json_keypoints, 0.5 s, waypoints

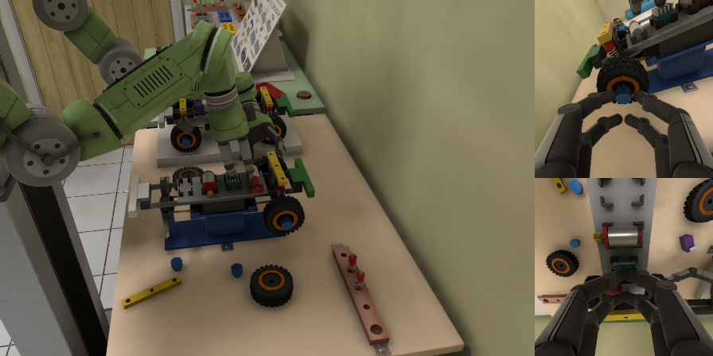R 351 -68 164, 17 0 -98, 0 100 0, 0, tips 19 -4 144, 18 5 144, -18 5 146, -18 -4 146. L 430 52 79, 15 -90 -41, -91 4 -42, 24, tips 19 21 148, 18 -19 146, -18 -9 143, -18 9 143. Base. Camera 281 -809 670, 14 80 -58, 99 -17 0
{"right": {"points": [330.2, -68.5, 282.0, 350.9, -78.3, 163.8, 350.9, -58.3, 163.9], "thumb": [18.8, -3.5, 143.9], "index": [18.4, 5.3, 144.3], "middle": [-18.4, 4.7, 145.7], "ring": [-18.4, -4.3, 145.7]}, "left": {"points": [411.7, 159.9, 128.5, 410.1, 53.1, 69.5, 450.4, 51.5, 88.1], "thumb": [18.9, 21.0, 147.6], "index": [18.4, -19.4, 145.6], "middle": [-18.4, -9.0, 143.3], "ring": [-18.4, 9.0, 143.3]}, "base": [0.0, 0.0, 0.000]}

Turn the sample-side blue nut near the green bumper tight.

{"right": {"points": [328.5, -69.2, 272.9, 349.4, -79.4, 154.7, 349.4, -59.4, 154.7], "thumb": [18.7, 24.6, 125.1], "index": [18.4, -35.3, 113.2], "middle": [-18.4, -37.2, 112.7], "ring": [-18.4, 37.6, 111.4]}, "left": {"points": [421.8, 160.6, 131.4, 400.4, 49.2, 87.5, 435.6, 56.1, 70.7], "thumb": [18.9, 14.9, 146.6], "index": [18.4, -17.9, 146.5], "middle": [-18.4, -13.6, 146.4], "ring": [-18.4, 13.6, 146.4]}}
